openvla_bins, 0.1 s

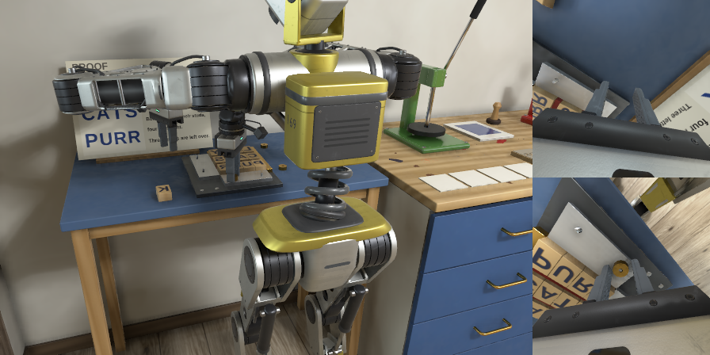R -89 -7 1129, -1 91 41, -23 39 -89, 34. L -287 -97 1223, -1 91 41, -68 -30 66, 42. Base. Camera 490, 1 -91 -41

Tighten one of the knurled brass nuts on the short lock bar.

128 128 128 128 133 130 42 128 128 128 128 128 128 96 128 128 128
